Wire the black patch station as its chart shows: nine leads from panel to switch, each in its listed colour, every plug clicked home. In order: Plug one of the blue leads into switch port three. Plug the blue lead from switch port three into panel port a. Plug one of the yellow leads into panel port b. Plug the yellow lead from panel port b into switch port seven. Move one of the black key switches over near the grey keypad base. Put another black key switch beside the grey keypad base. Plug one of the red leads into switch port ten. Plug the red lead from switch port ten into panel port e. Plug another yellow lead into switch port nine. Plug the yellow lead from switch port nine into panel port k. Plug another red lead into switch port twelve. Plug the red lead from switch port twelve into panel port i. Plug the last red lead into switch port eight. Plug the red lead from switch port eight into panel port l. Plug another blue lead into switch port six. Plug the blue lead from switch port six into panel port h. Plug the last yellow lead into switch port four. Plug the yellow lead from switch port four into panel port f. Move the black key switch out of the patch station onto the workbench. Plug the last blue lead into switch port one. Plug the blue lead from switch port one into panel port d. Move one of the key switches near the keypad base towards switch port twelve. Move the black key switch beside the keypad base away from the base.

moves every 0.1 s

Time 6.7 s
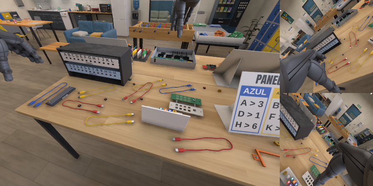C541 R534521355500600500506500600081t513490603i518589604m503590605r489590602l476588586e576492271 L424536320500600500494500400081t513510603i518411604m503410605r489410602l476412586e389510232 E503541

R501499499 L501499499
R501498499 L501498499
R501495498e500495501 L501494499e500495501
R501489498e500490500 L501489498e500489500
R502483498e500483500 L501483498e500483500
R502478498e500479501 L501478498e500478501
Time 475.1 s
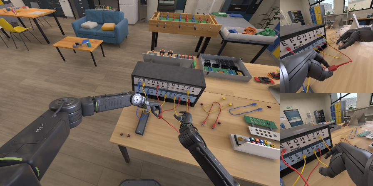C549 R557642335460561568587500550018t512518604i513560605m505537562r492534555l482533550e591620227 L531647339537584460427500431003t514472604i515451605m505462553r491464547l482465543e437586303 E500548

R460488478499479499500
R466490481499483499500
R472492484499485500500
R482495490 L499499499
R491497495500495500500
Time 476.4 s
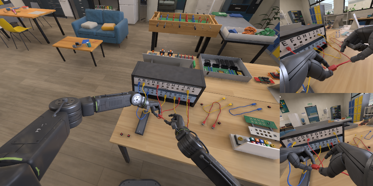C549 R542638326445563555571500571018t512518604i513560605m505537562r492534555l482533550e596617226 L530647339537584461427500431003t515472604i515451605m505462553r491464547l482465543e437586303 E500548

hold
hold
R493505506499498499500
R487511513499496499500
R483516518498494498500
R483518519499494498500
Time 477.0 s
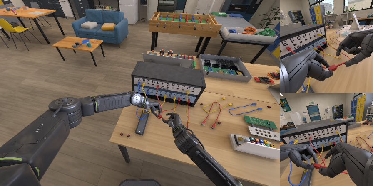C549 R539641330444564552568500573018t512518604i513560605m505537562r492534555l482533550e594619231 L530647339537584461427500431003t515472604i515451605m505462553r491464547l482465543e437586303 E500548

R485517515
R489514509e492504513
R493508503e496502508
Re499500505 L500499498
hold
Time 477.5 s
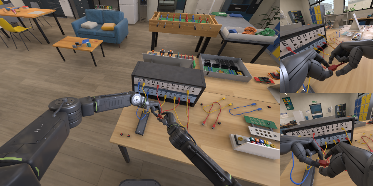C549 R534647334443565550565500576018t512518604i513560605m505537562r492534555l482533550e591621235 L530647339537584461427500431003t515472604i515451605m505462553r491464547l482465543e437586303 E500548

Rt500503500i499498500
Rt500505500i499496500
Ri500495500
Rt500504500i500495500 Lt501485495
Rt500504500i501495500
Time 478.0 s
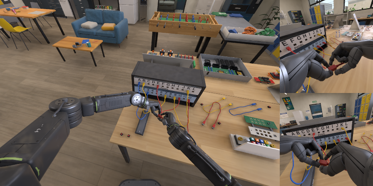C549 R534647335443565550565500576010t512523604i513555605m505537562r492534555l482533550e591621236 L530647339537584461427500431003t515472604i515451605m505462553r491464547l482465543e437586303 E500548

Ri500495500
Rt500503500i501495500
Rt500503500i500495500
Rt500504500i500499500
Rt500501500i500498499
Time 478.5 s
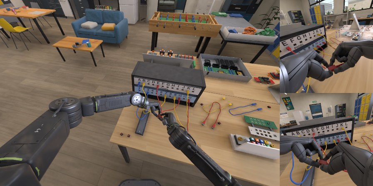C549 R534647335443565550565500576004t513527605i513551606m505537562r492534555l482533550e591621236 L530647339537584461427500431003t514472604i515451605m505462553r491464547l482465543e437586303 E500548

Rt500504499i501493498
Rt501508497i502488496m500500498r500500498l500501498
Rt501511496i502486495m500500497l501500498
Rr500500497l501500498
Rt501511497m500500497l501500498
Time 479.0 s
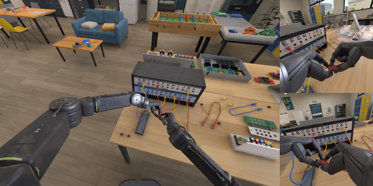C549 R534647335443565550565500576003t513528604i513550605m505537559r492534552l483533547e591621236 L530647339537584460427500431003t514472604i515451605m505462553r491464547l482465543e437586303 E500548

Rr500500498l500500498
Rm500500497r499500498l500500498
hold
Rm500500497r500500498l500500498
hold
Lt501488496i501511496
Rm500500498r500501498l500501499 Lt500496499i500504499
Lt500501500i500499500
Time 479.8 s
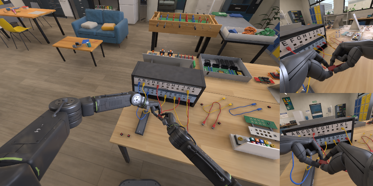C549 R534647335443565550565500576003t513528604i513550605m506537554r492534548l482534544e591621236 L530647339537584461427500431004t514473605i514450605m505462553r491464547l482465543e437586303 E500548

Lt500501500i500499500
Lt500501500i500498500
Lt500502500i500498500
Ri502487496m500501499r499501499l500501499 Lt500504500i500496500
hold
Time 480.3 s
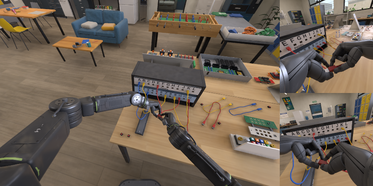C549 R534647335443565550565500576003t513528604i513549606m506538553r492535547l482535543e591621236 L530647339537584461427500431010t514477605i514447605m505462553r491464547l482465543e437586303 E500548

Lt500502500m500501502r500500501l500500501
Lt499500500i499498500m500501505r500501504l500501503
L499499499r500501503l501503504
L498496500i499499500m500500505r500501505l500501503
L496493501i499500500m500500505r500500503
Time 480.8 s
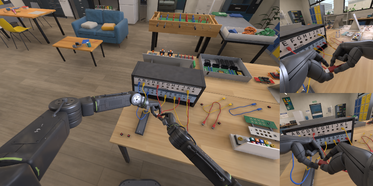C549 R534647335443565550565500576003t512528604i513549606m506538552r491535547l482535542e591621236 L530647339537584461427500431012t513478605i513444605m506463559r491465552l482467547e437586303 E500548

L494488504i499500500m500500502r500499503l500500501
L493484506m500500502r500500502l501500501
L490478509l501500501
L488472511l500500501
L485466514m500500501r500501501l500500501
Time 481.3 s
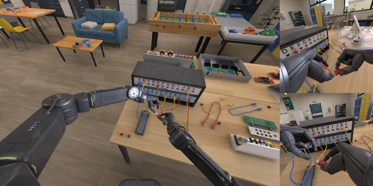C549 R534647335443565550565500576003t512528604i513549606m506538552r491535547l482535542e591621236 L526638343537584461427500431012t513478605i513444605m506463562r491465554l482466548e434582304 E500548

L484464515l500500501e489480505
L488473510
L494486504r500500501l500500501
hold
hold
L500499499
